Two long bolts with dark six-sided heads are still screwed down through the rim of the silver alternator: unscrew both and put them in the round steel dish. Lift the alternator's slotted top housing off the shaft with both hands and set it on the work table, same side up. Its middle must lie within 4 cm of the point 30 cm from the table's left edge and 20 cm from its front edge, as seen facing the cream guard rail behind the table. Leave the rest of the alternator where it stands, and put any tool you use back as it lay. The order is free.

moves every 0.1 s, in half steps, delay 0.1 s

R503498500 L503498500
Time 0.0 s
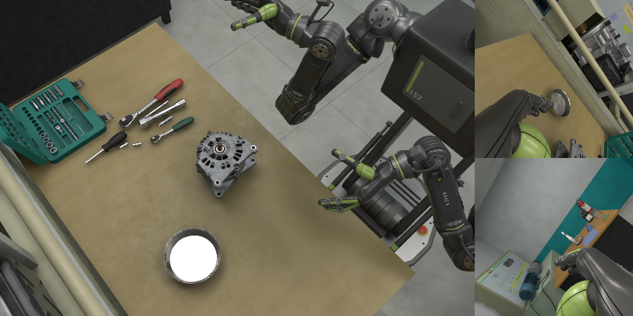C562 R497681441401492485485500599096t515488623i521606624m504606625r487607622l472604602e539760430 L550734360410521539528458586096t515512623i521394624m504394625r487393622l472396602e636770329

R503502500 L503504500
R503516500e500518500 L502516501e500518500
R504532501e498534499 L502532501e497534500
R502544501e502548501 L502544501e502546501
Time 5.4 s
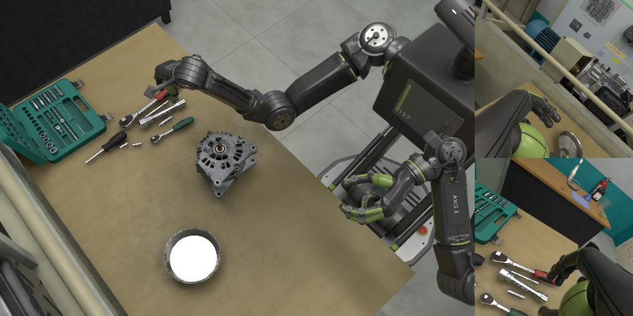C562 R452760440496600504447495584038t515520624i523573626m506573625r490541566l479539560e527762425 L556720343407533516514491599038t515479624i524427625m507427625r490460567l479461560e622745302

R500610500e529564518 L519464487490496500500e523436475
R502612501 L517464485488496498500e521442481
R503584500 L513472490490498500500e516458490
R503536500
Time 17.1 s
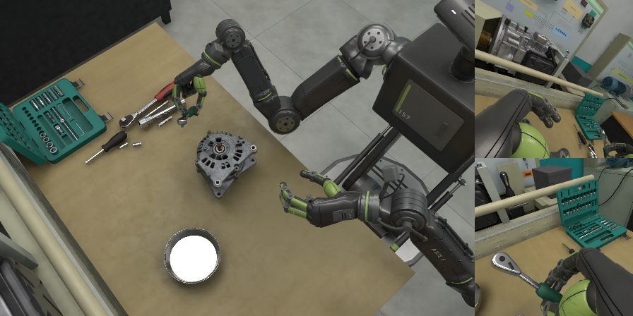C562 R471746416500570428400505505015t515530624i523560625m506560625r489542556l478542551e532774431 L526712348447535578583500556038t515480624i524427625m507427625r490460566l479461560e627742299

R555456423452462502500e514518499 L487498503500528500500
R558462423454460499500e517522501 L492498501500528500500
R560470423460458496500e519526505 L493500499500528500500
R566478422469454490500e514520511 L496498499500530500500
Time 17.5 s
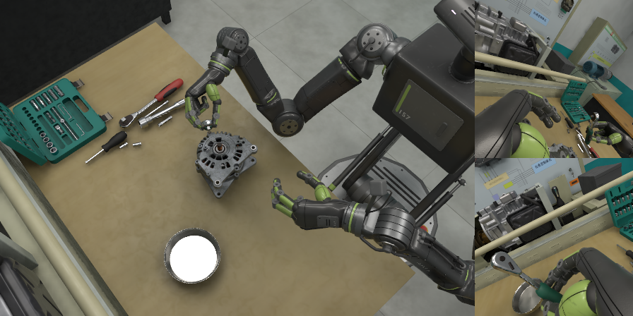C562 R483738399524544414403502474015t515530624i523560625m506560625r489542556l478542551e535778431 L524712348465534587593500537038t515480624i524427625m507427625r490460566l479461560e623742301

R569486422476448485500e507516516 L498500496500530500500
R572494422481446482500e506514518 L501498496499530502500
R576500420484446482500e507514516 L502498494499530502500
R579500420483446483500e507512514 L505498491500528500500
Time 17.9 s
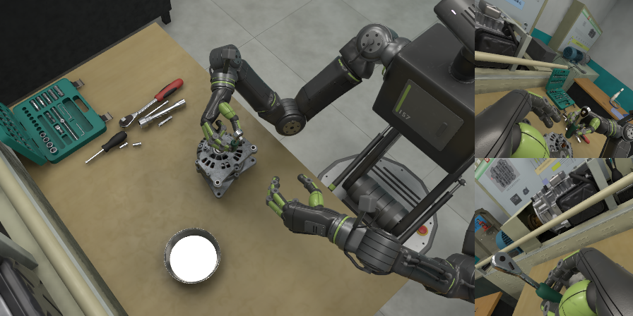C562 R500735383560528425421505439015t515530624i523560625m506560625r489542556l478542551e537781435 L524712347485534593599500515038t515480624i524427625m507427625r490460566l479461560e617742305

R579502420482446480500e504508508 L506500489500528500500
R580502418484446482500e500502500 L507498488499530502500
R581502416484446482500e498494490 L509498486500530500500
R581502416484446482500e497488482 L509498486500528500500
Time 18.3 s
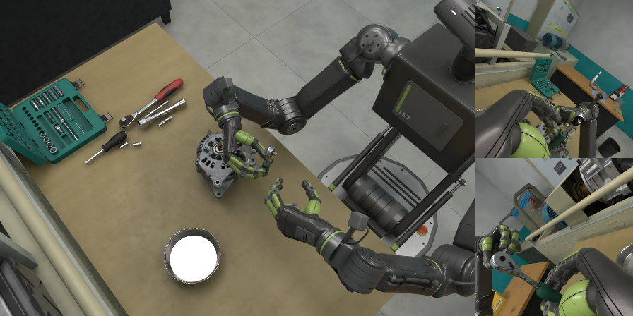C562 R518735367588510454453504412015t515530624i523560625m506560625r489542556l478542551e537781435 L525712345506534594600500493038t515480624i524427625m507427625r490460566l479461560e610737309

R576502423485450483500e496482473 L509498489500526500500
R549502450490470490500e496488479 L508498494499518502500
R519500480
R504500498501500498500
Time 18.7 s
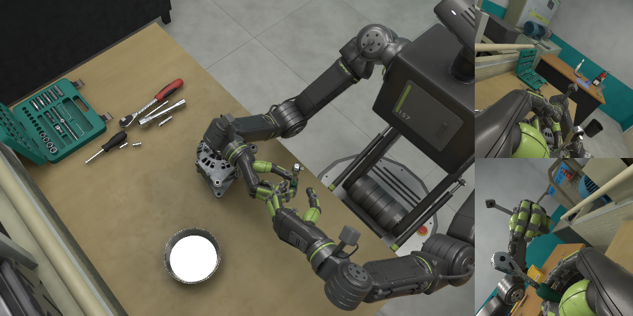C562 R529735357597501476476499403015t515530624i523560625m506560625r489542556l478542551e536779431 L527712343518534592598501480038t515480624i524427625m507427625r490460566l479461560e606733313

hold
hold
hold
hold
R501500498
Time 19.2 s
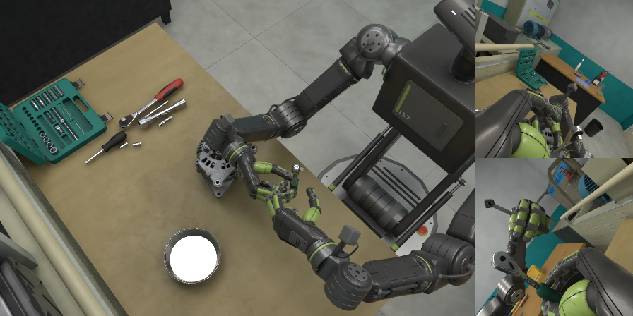C562 R528735357597500475475500403015t515530624i523560625m506560625r489542556l478542551e536779431 L527712343518535592598501481038t515480624i524427625m507427625r490460566l479461560e606733313

L506496502
hold
R502498501
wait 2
L503506518t500496500i500502500m500501500l500500499
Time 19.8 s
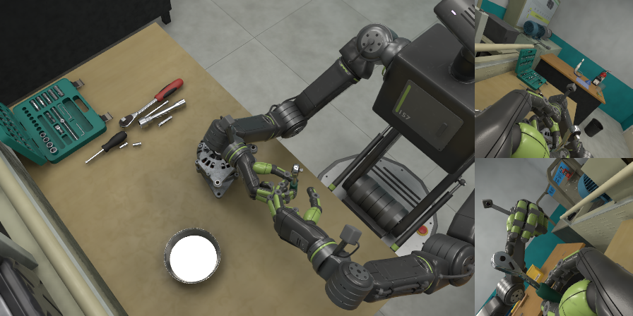C562 R528735357597500475475500403015t515530624i523560625m506560625r489542556l478542551e536779431 L527712343518535592598501481038t515480624i524427625m507427625r490460566l479461560e606733312

L504512537t501485497i499508498m500507498r500500498l500500498
L505514545t500494499i500504499m500503499r499500500l500500499
L506512541t501483496i499509498m499509498r500500498l500500498
L506510531t499507502i501497501m500498502r500500501l500500501
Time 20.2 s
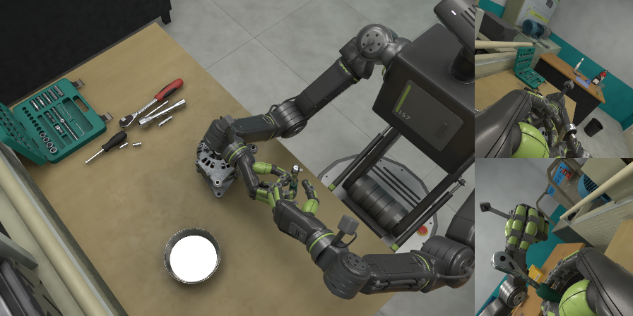C562 R528735357597500475475500403015t515530624i523560625m506560625r489542556l478542551e536779431 L527715350518535592598500481023t516470623i523432624m506432624r490460565l479461559e607739312

L505506519
hold
hold
hold
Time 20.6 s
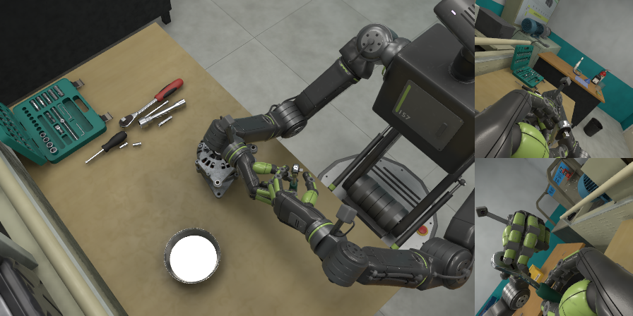C562 R528735357597500475475500403015t515530624i523560625m506560625r489542556l478542551e536779431 L528716354518535592598500481032t515476624i524430625m506430626r490460566l479461559e607740313

Lt500494500i500504500m500506500
hold
Lt500494500i500504501m500506500
Lt500495500i500504501m500506500
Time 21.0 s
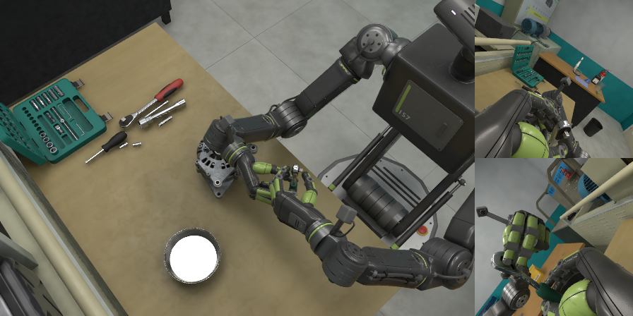C562 R528735357597500475475500403015t515530624i523560625m506560625r489542556l478542551e536779431 L528716354518535592598501481022t515471624i524433625m506436626r490460566l479461559e607740312

Lt500496500i500505500m500506500
Lt500496500i500507500m500506500
Lt500495500i500507500m500506500
Lt500495500i500507500m500502500
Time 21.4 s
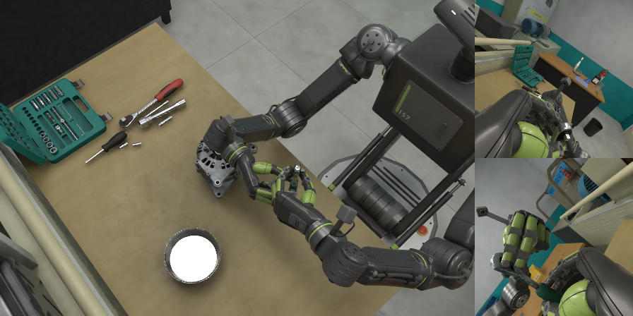C562 R528735357597500475475500403015t515530624i523560625m506560625r489542556l478542551e536779431 L528716354518535592598501481011t515467625i524440626m507442626r490460566l479461559e607740312

Lt501496498i499504498m500503498
Lt502487495i498506497m499507496r500500498l500500498
Lt502480492i497509496m499510495r500500497
Lt503478492i498510496m499511495l501500497
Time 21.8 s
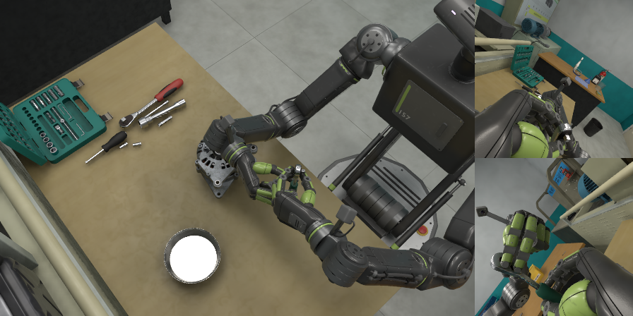C562 R528735357597500475475500403015t515530624i523560625m506560625r489542556l478542551e536779431 L528716354518535592598501481009t515465624i524441625m506443625r490460564l478460558e607740313

Li498511496r500500497
Lr500500497l501499498
Ll500500498
Lr500500497l500500498
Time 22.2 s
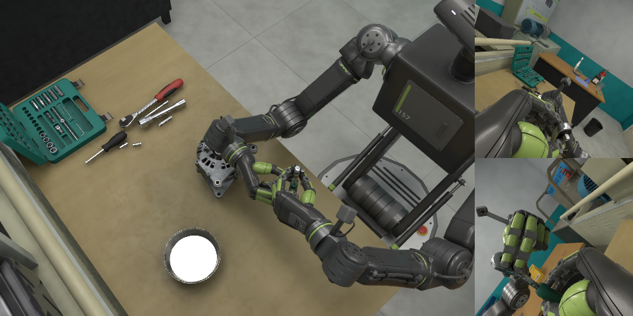C562 R528735357597500475475500403015t515530624i523560625m506560625r489542556l478542551e536779431 L528716354518535592598501481008t515465624i524442625m506443625r490460561l479460555e607740313

hold
Rt501514496i499493498m500493497r500501500 Lr500499497l500499498
Rt500505499i500498499m500498499
Rt500499500i500501500m500501500r500499500
Rt500497500i500503500m500503500r500499500 Lt502480492r499499499l500499498
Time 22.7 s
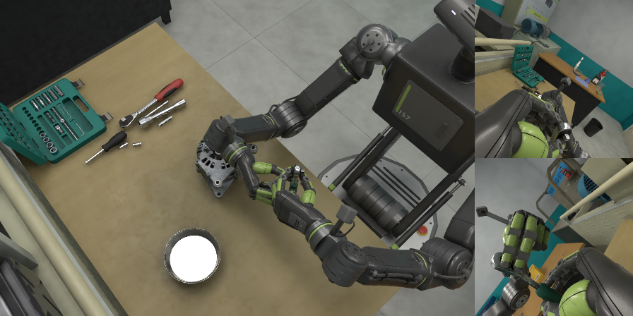C562 R528735357597500475475500403017t515529625i524561625m506561626r490542556l478542551e536779431 L528716354518535592598501481008t515465624i524442625m506443625r490459557l479459553e607740313

Rt500495500i500505500m500505500
Rt500489500i500513500m500513500r500499504l501498502
Rt500489500i500511500l501497504 Lr500499499
Rt500495500r500499507l500499504
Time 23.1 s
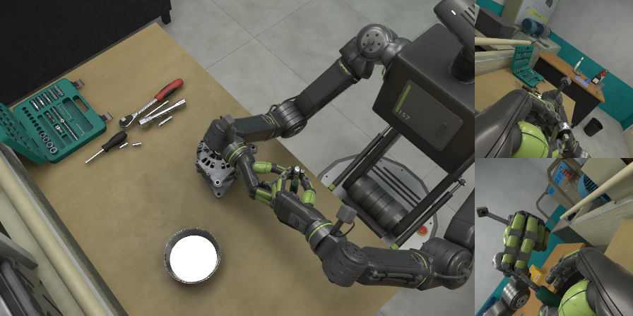C562 R528735357597500475475500403038t515519625i524572625m506572626r490541559l478540553e536779431 L528716354518535592598501481008t515465624i524442625m506443626r490458557l478458551e607740313

Rt501500500l500499503
Rt500502500r500500504
Rl500500502
R502498501t500501500r500500502l501500502
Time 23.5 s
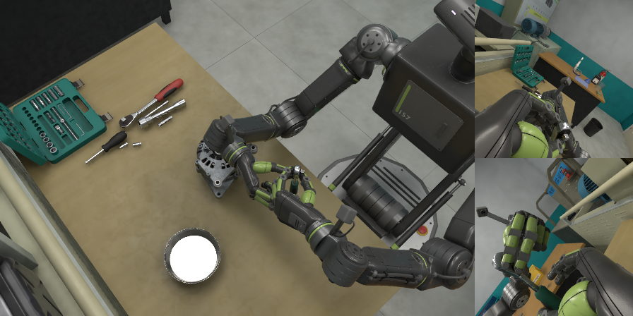C562 R528735357597500475475500403041t515519625i524574625m506575626r490540564l478540557e536779431 L528716354518535592598501481008t515465624i524442625m506443626r490458556l478458551e607740313

R496498502r500500502
R479498506l501500502
R464498512
R448498517 L503498503
R440498516
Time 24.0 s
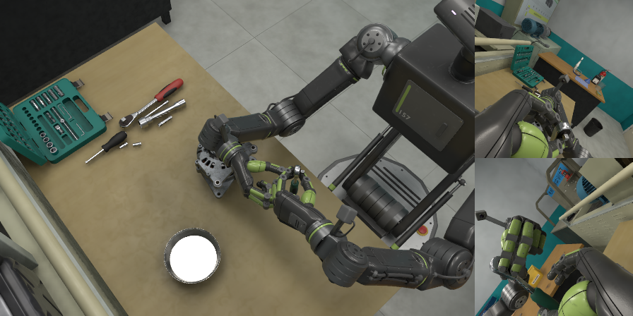C562 R522735358597500475475500403040t515519625i524574625m506575626r490540566l479540559e533775431 L528716354518535592598501481008t515465624i524442625m506443626r490458556l478458551e607740312

R460496511
Rl500499501
hold
hold
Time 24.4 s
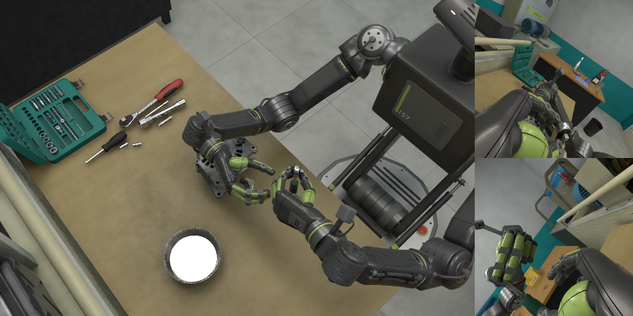C562 R515735360597500476476500403040t515519625i524574625m506575626r490540566l479539559e530772431 L528716354518535592598501481008t515465624i524442625m506443626r490458556l478458551e607741312

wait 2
Rt500499500i500502501m500499499
Rt500493501i499509502m499490495
Rt500482501i496520501m499478480
Rt500474499i493523499m500472461
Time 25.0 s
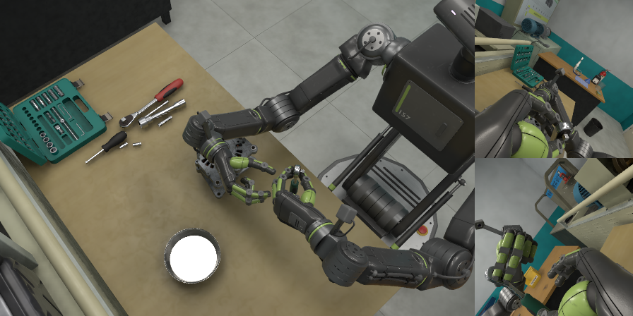C562 R515735360597500475475500403047t515512626i522585627m506563618r490540566l479539560e530772432 L528716354518535592598501481008t515464624i524442625m506443626r490458556l478458551e607741312

Rt500476497i494521496m501481457
Ri495512497m501493473
hold
Rm500500497
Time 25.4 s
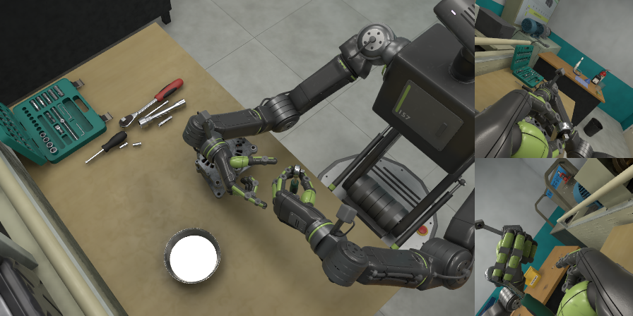C562 R515735360597500475475500403072t515488623i515606624m506544576r490540566l479539560e530772432 L528716354518535592598501481008t515464624i524442625m506443626r490458556l478458551e607741312

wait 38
Lt501481493m499512494r500499500
hold
hold
hold
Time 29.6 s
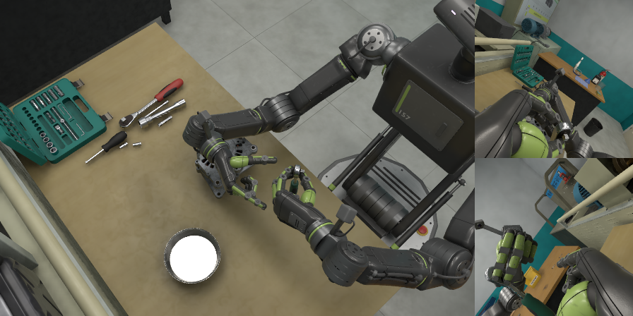C562 R515735360597500475475500403072t515488623i515606624m506544575r490540566l479539560e530772432 L528716354518535592598501481008t514465624i524442625m505443625r490457556l478458551e607741312

hold
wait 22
R470500537510506516500t500516502i500484501
R435504573520510532500t500518499i500483500
R420504592522512539500t500516496i500485495
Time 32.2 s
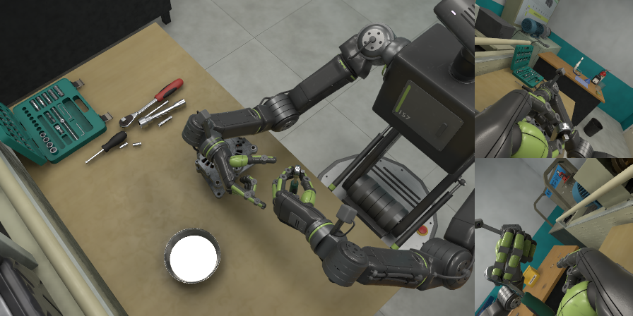C562 R510736365596509473472503404059t515496624i515596625m506544575r490540566l479539560e526767437 L528716354518534592598501481008t514465624i524442625m505443625r490457556l478458551e607741312

R422506589522512539500t501506498i500496501m500500499e454436569
R425504586525512539500t501507503i501492500m500500498r500500498l500501498e460430571
R425504586525512539500t500500499i500499497m500499500r501500500l500501500e467428572
R426504584524512540500t500502500i500498499r500500499e477432563
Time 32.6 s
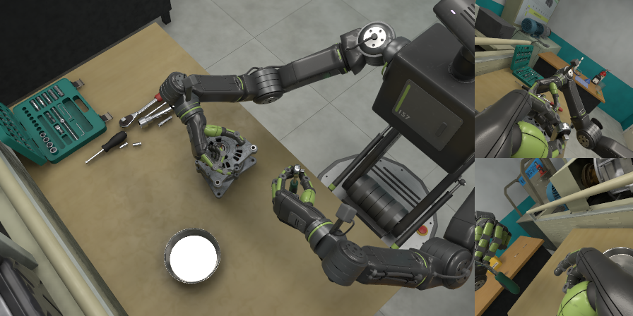C562 R493739384586540469462511408040t516508624i515584624m506544574r490540565l478539559e517753452 L528716354518535592598500481008t514465624i524442625m505443625r490457556l478458551e607740312

R426506584524512540500t500507500i500494500m500500498r500500498l501500499e484438549
R429506584525512539500t500499496i500502498m500501500r500500501l501500500e490444541
R430510582525512539500t500502498i500499499m500500499r500500501
R435518583525514539500t500507498i501495499m500500498r500500498l500500498
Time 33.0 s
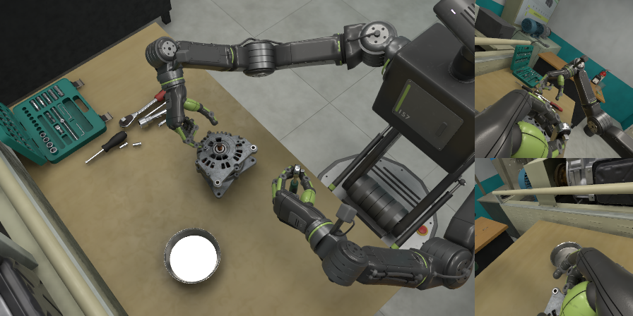C562 R476742402568568472451514414037t516511621i515582621m506544573r490540565l479539559e514741462 L528716354518535592598500481008t514465624i524442625m505443625r490457556l478458551e607741312

R439528582526514541500t497497499i500503499m500500501r500500501l500500501
R445540579526512541500r500500501
R450548578526512541500t498493498
R451556579526514541500
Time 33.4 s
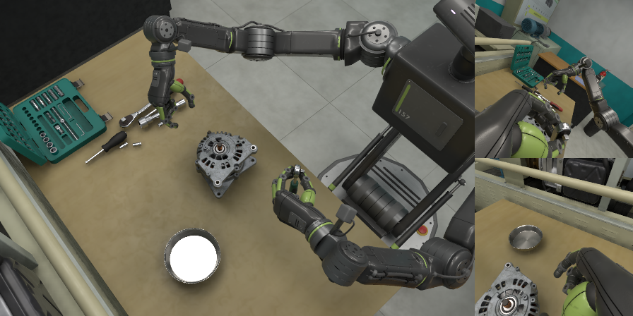C562 R461751420543589481439513422040t513509619i515585620m506544574r490540566l479539560e516741473 L528716354518535592598500481008t514465624i524442625m505443625r490457556l478458551e607741312

R455560577527514543500
R459562575527514543500
R462562569525512539500
R468566559522510533500t502500500
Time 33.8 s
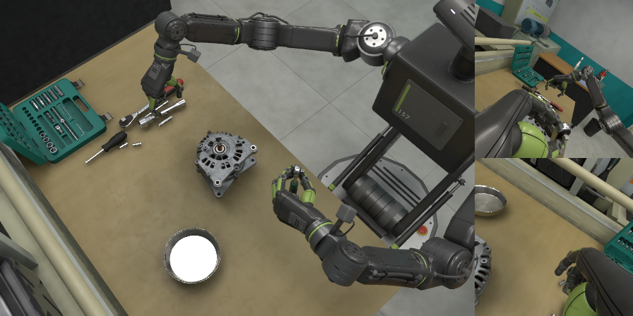C562 R450765437512599497428507431042t513508619i515586620m506544574r490540566l479539560e522746487 L528716354518535592598500481008t514465624i524442625m505443625r490457556l478458551e607741312

R473570545517508527500
R482576532510506519500
R489578520506504512500
R494580511505502509500
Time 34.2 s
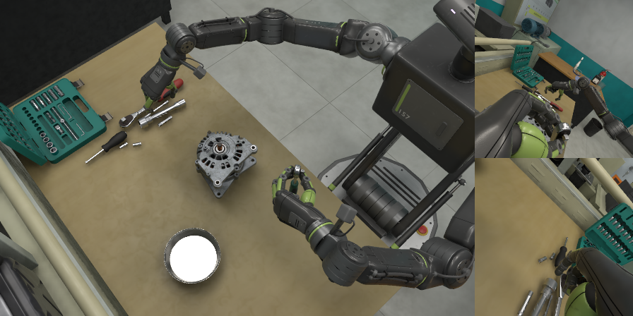C562 R444781446496600508424502435042t515508619i515586620m506544574r490540566l479539560e527751494 L528716354518535592598500481008t514465624i524442625m505443625r490457556l478458551e607741312

R496574507505502509500
R500548503503502505500
hold
R503498500
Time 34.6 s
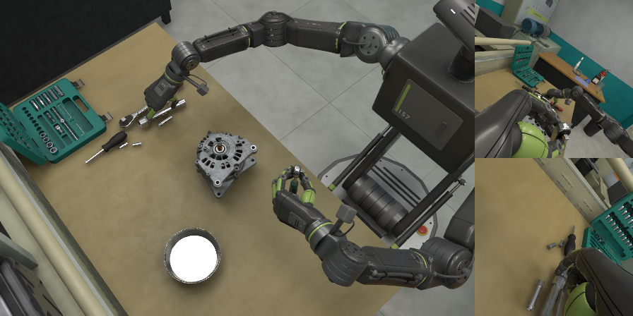C562 R442794448491599511423500436042t515508619i515586620m506544574r490540566l479539560e529754495 L528716354518535592598500481008t514465624i524442625m505443625r490457556l478458551e607741312

hold
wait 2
R504494501
hold
R503494500
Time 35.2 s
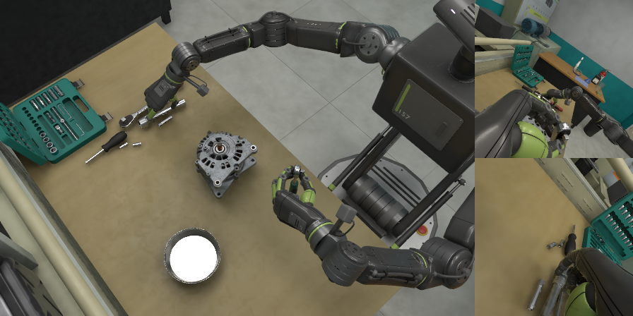C562 R442794448491599511423500436042t515508619i515586620m506544574r490540566l479539560e529754496 L528716354518535592598500481008t514465624i524442625m505443625r490457556l478458551e607741312

hold
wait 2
R503498500t500504494i500496494
R503502500t500504500i500496500m500500499l500500499
R504506498t500500499i500498496m500499500
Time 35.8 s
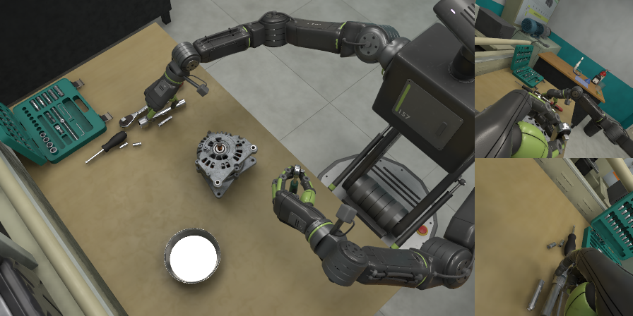C562 R442794448491599511423500436037t515511615i515583617m506544574r490540566l479539560e529754495 L528716354518535592598500481008t514465624i524442625m505443625r490457556l478458551e607741312

R504508498t500501500i500499500
R504506498t501506498i501494498m500500498r500500498l500500499
R501506498t500501499i500499500m500501500r499500500l500499500
R501506498t500505500i500495499m500500498r500500499l500500499
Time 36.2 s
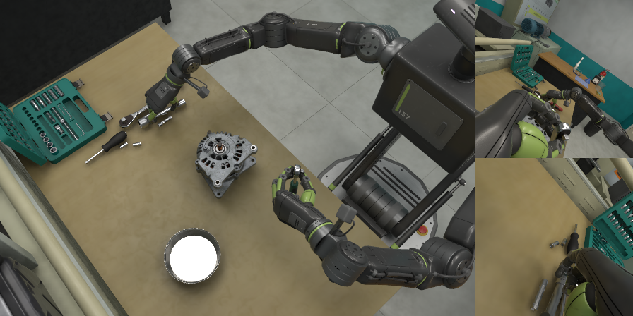C562 R442797447491599511423500436032t515514615i516579616m506544573r490540565l479539559e530755495 L528716354518535592598500481008t514465624i524442625m505443625r490457556l478458551e607741312

R504506498t500497499i500503500m500500501r500500501l500500501
R503506500t500503499i500498499m500500499r500500499l500500499
R503506500t501508498i501493498m500500497r500500497l501500497
R503506500t500498498i500503498m500500501r500500501l501500501
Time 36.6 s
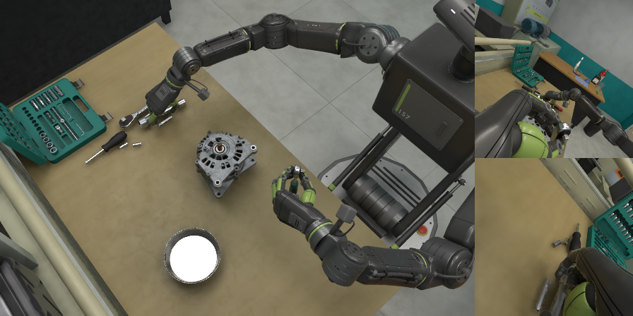C562 R442799447491599511423500436028t515517614i516576615m506544572r490540564l479539558e530756495 L528716354518535592598500481008t514465624i524442625m505443625r490457556l478458551e607741312

R504508498500498500500t500499499i500502500m500500501r500500501l500500501
R503508500t499493499i499507500m500500503r500500502l500500502
R503508500i499503499r500500501l500500501
R501506498
